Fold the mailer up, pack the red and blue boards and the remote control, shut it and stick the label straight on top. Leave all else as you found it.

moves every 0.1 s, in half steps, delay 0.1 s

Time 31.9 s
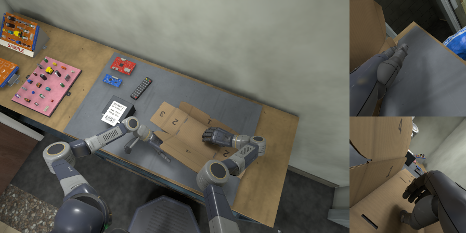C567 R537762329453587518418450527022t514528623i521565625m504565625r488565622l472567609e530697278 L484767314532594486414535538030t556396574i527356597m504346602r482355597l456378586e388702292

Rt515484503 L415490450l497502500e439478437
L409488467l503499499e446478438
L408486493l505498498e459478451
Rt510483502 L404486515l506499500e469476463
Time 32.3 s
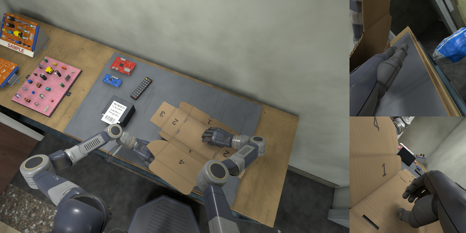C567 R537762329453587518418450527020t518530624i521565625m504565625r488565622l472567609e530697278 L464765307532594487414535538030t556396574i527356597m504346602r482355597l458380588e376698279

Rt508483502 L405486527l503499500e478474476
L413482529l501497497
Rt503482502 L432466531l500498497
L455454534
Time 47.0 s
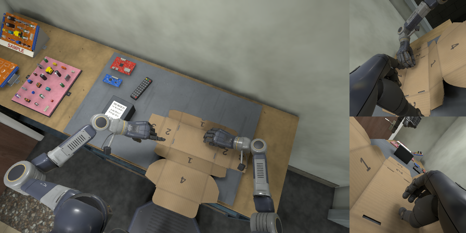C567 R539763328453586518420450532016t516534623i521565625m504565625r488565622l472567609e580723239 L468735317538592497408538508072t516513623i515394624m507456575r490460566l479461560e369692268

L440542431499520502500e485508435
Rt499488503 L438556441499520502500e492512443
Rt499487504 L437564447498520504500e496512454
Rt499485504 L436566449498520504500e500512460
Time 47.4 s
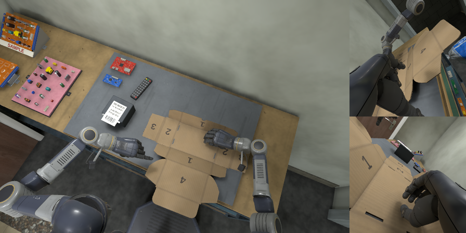C567 R539764328453586518420450532013t516537622i521565625m504565625r488565622l472567609e580723239 L454745302536593493409537521072t516513623i515394624m507456575r490460566l479461560e367694255

Rt499483504 L438568450501520503500e500510464
Rt499482504 L438568450501520503500e495492478
Rt499481504 L439564451499520502500e493480492
Rt499479504 L447554459499518502500e496488494
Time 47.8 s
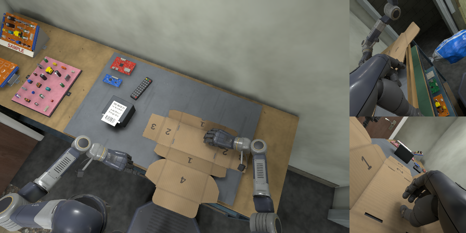C567 R539763328453586518420450531014t516536622i521565625m504565625r488565622l472567609e580723239 L440760291533594488413535534072t516513623i515394624m507456575r490460566l479461560e366694249

R496516498t499478504 L459544465501514503500e500500491
Rt498478504 L478524481501508503500
Rt498477503 L494506495
Rt498476503 L500500500
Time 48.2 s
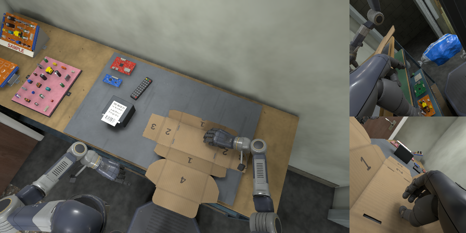C567 R538763328453586518420450531016t516534624i521565625m504565625r488565622l472567609e580723239 L433767284531594485416534542072t516513623i515394624m507456575r490460566l479461560e366694247

Rt498475503
Rt498474503
Rt497473502
Rt497473502 L504498502
Rt497472502 L505498504
hold
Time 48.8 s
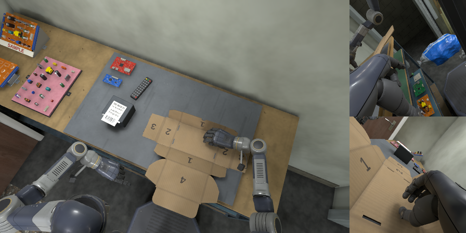C567 R538763329453586518420449531018t516532624i521565625m504565625r488565622l472567609e580723239 L433767285531594485416534542072t516513623i515394624m507456575r490460566l479461560e366694248

Rt497472502 L502500501
hold
Rt497471502
Lt503498501i501498500
Rt497470501 Lt529480502i503494498m499500513r500500502l500500501
Lt554450492i506477488m497478541r499494531l500501511
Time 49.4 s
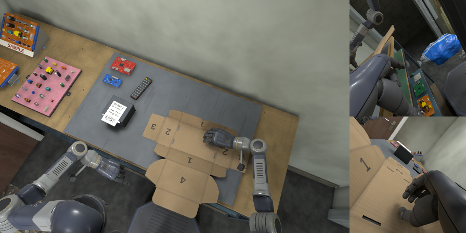C567 R538762329453586518420449531018t516532624i521565625m504565625r488565622l472567609e580723239 L433768285531594485416534542071t518511623i515394623m507456575r490460566l479461560e366694248

Lt555422472i509470480m497427547r494455554l493482538
Rt497470502 Lt523411455i509473479m499397515r494410538l484441540
Lt489429459i506483484m501417489r497406504l481422516
Li503492491r495441482l486438492
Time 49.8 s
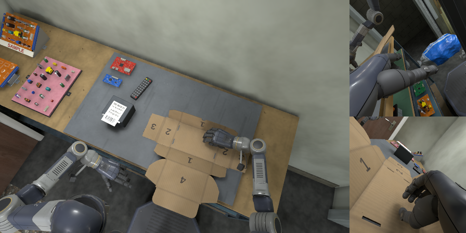C567 R538763329453586518420449531019t515531623i521565625m504565625r488565622l472567609e580723239 L433768285531594485416534542040t579424590i525365606m504372621r486397621l468427605e366694248

Lt483484491i501495494m500488490r498480486l496472485
Lt491494497m500494495r498492492l500492493
L512508493m500496496r499494494l500494494e500498504
L531528477500496500500i500496496m500497497e498494508
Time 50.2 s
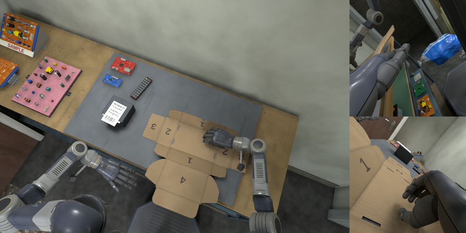C567 R538762329453586518420449531019t515531623i521565625m504565625r488565622l472567609e580723239 L433768285531594485416534542027t557397575i526361602m504348604r483358601l460382589e366694248

L552538465
L576530461499498502500m500499499
L590514466500498500500i500497496
L588502474
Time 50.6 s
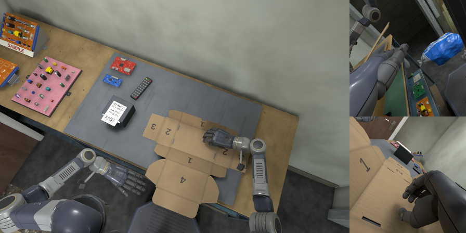C567 R538762329453586518420449531019t515531623i521565625m504565625r488565622l472567609e580723239 L446775277531594485415534540029t555396575i526358599m504346602r483355598l460378586e368699249

L571488486
L545476499i501497496
L527464522
L524452543
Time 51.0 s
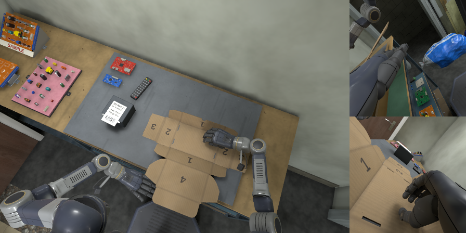C567 R538762329453586518420449531019t515531623i521565625m504565625r488565622l472567609e580723239 L459771276531594486415534540029t555396575i526358599m504346602r483355598l460378586e369701254

Rt497470502 L530450561
L539458579e519502576
L548474588e531508588
L555494589i500498498l500499499e541516589
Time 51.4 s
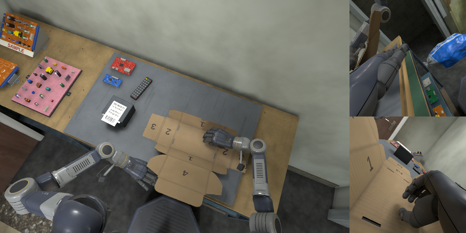C567 R538762329453586518420449531019t515531624i521565625m504565625r488565622l472567609e580722239 L466761291531594486415534540029t555396575i527358599m504346602r483355598l460378586e373701270

L556510583e548522579
L550522571i500498497e548522566
L545526558i500498497
L542520551i500500499
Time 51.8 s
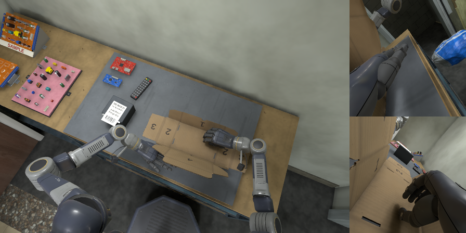C567 R538762329453586518420449531019t516531624i521565625m504565625r488565622l472567609e580723239 L477764308531594485415535540030t555396575i527356596m504346602r483355598l460377585e384706285

L542514547i500501501
L542510542e540502542
Rt497470501 L539506539
L533504538l498500500
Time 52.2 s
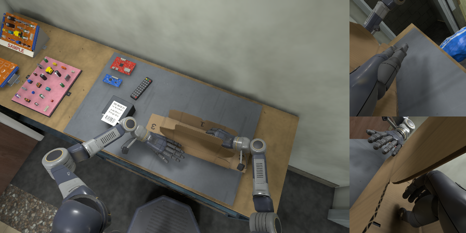C567 R538762329453586518420449531019t515531624i521565625m504565625r488565622l472567609e580723239 L486767317532594486415535540029t555396575i527356597m504346602r483355598l462376585e393708294

L525504530l497500500
L513502515499498502500l496501500
Rt496470501 Ll496503502
Ll495502501
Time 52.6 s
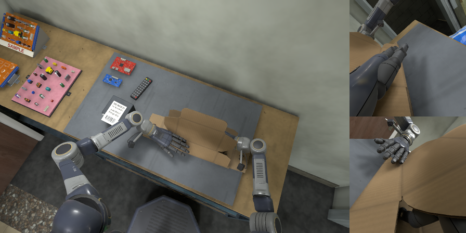C567 R538763329453586518420449531019t516531623i521565625m504565625r488565622l472567609e580723239 L490768322532594486415535540029t555396575i527357597m504346602r483355598l464376585e397708297

L495500493l494501500
L476500475l494501500
L457498457l494502501e454494462
L440494444l496502501e442488450
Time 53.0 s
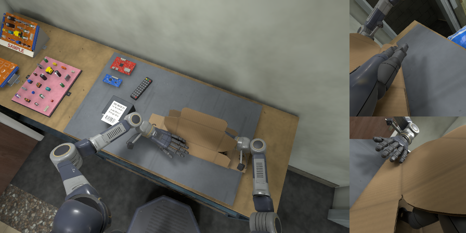C567 R538763329453586518420449531019t516531623i521565625m504565625r488565622l472567609e580723239 L487768319531594486415534540029t555396575i527357597m504346602r483355598l459377584e391708292

L429492445l498501501e440486440
L419490456l499501501e442484436
Rt497470502 L411488477e450480442
L408486502l500501501e463478458
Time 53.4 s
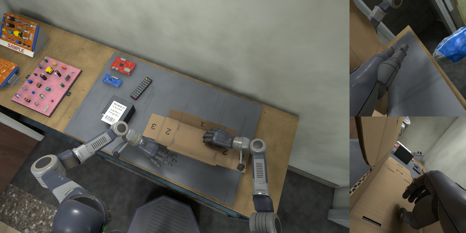C567 R538763329453586518420449531019t515531623i521565625m504565625r488565622l472567609e580723239 L470766309531594486415534539029t555396575i527357597m504346602r483355598l457379586e379705279

L406486519l502499500e474476472
L406486528l503498499e480478481
L418476531l503498499e484476492
L439462535e488470506
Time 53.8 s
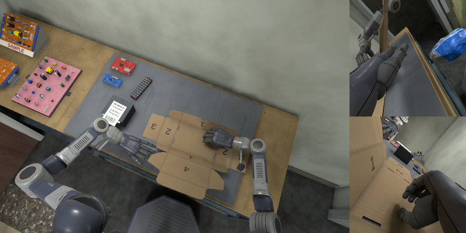C567 R538763329453586518420449531019t515531623i521565625m504565625r488565622l472567609e580723239 L450762314532594486415535539029t555396575i527357597m504346602r483355598l459377585e374700274

L461450534l501500500e493468514
Rt497470503 L483446530e497470516
L497456521
Rt497471502 L502478510
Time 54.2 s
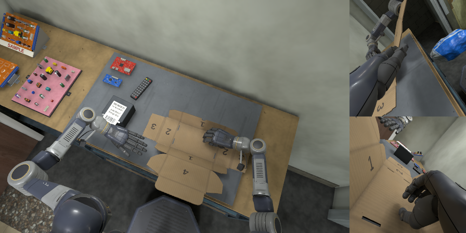C567 R538762329453586518420449531019t516531624i521565625m504565625r488565622l472567609e580722239 L442752321531594486415534539029t555396575i527357597m504346602r483355598l460377585e373693277

hold
Rt497470501
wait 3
Rt496470501
L504500497
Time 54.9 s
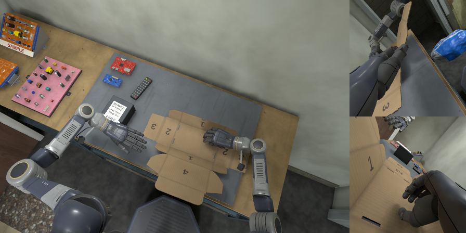C567 R538762329453586518420449531019t516531624i521565625m504565625r488565622l472567609e580722239 L442750322531594486415534539029t555396575i527357597m504346602r483355598l460377585e373693277

hold
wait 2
Lt509506503i498504504m500506506
Lt522530518i494514514m499540523r500521516l500506506
Lt516560536i491522519m500588512r503569520l504534519
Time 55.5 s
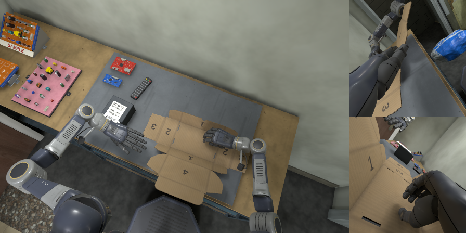C567 R538762329453586518420449531019t515531624i521565625m504565625r488565622l472567609e580722239 L442750321531594486415534539029t560399576i526359599m504350606r483355598l460377585e373693277

Lt485584545i491530520m501597475r507598488l514572506
Lt447587532i494526514m502567454r507579452l518575473
Lt444562515i497516508r505537449l510547459
Rt496470501 Lt466533500l506514470
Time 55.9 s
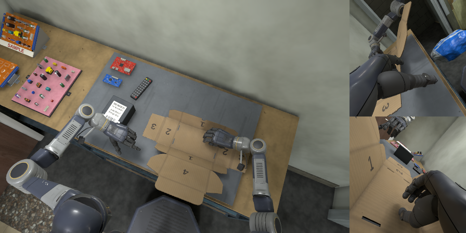C567 R538762329453586518420449531019t515531624i521565625m504565625r488565622l472567609e580722239 L442750321531594486415534539053t542491626i516391622m505454586r490458581l473458582e373693277

Lt489513497m501502493r500500493l504500488
Lt493505498m501500495r500500498l502500495
L505500498501500503500
L519506494505494513500
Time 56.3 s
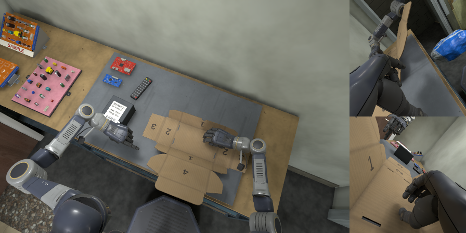C567 R538763329453586518420449531020t515531623i521565625m504565625r488565622l472567609e580723239 L442750321531594486414534539072t518512623i515394624m506457575r490460566l479461561e373693277

L536512491509486527500t499500500
L544514488512484530500e493468505
L546514487510484529500e497462516
L551516487509486527500e506466529
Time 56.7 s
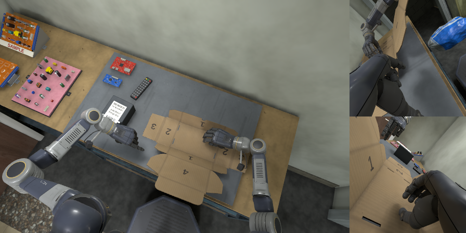C567 R538763329453586518420449531020t515531623i521565625m504565625r488565622l472567609e580723239 L448753320514599494406515532072t515512623i515394624m507456574r490460566l479461560e372687279

L555520491509488522500e515476538
Rt497470502 L555522500506492514500e525490545
L552518512e528506543
L542510533e533510543
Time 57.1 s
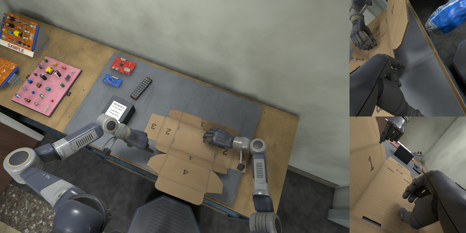C567 R538763329453586518420449531019t515531623i521565625m504565625r488565622l472567609e580723239 L459758319499600500403499525072t515512623i515394624m507456574r490460566l479461560e377684288

L532498553e536506544
L535488557e535504542
L545480549e539498543
L558478532e540494542
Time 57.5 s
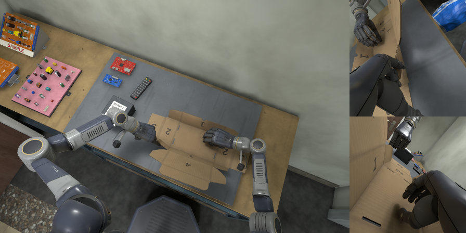C567 R538762329453586518420449531020t515530623i521565625m504565625r488565622l472567609e580723239 L467757330500600500403500525071t515512623i515395624m507456574r490460566l479461560e385685298

L564480515e541490540
Rt497471502 L565488494i499498499e535490533
L563498475i499497499
L556510463
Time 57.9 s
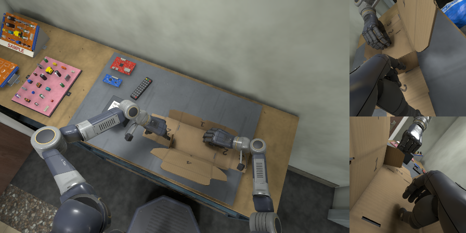C567 R538762329453586518420449531020t515530623i521565625m504565625r488565622l472567609e580723239 L481754332500600500403500525071t515512623i515397625m507456574r490460566l479461560e393683305

Rt497472503 L546520456
L532526458i500498499
L517528464e507506503
L508518479i501499499
